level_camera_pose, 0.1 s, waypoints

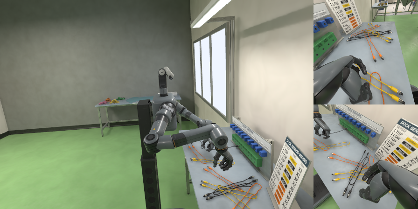R 300 605 1011, -37 91 18, 90 31 31, 24, tips 17 26 124, 25 67 125, 6 67 125, -14 67 121. L 347 758 1518, -46 89 -3, -54 -25 81, 12, tips 18 -27 107, 26 -66 109, 6 -44 75, -13 -40 67. Base. Camera 849, -2 22 98, 100 9 0
R575651503463591518590531531024t500500500i500500500m500500500r500500500 L587689630454589497446475581012t500500500i500500500m500500500r500500500 B500500500

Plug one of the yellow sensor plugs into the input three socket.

R575651503463591518590530531024m500499499 L581691627455589508471476593012
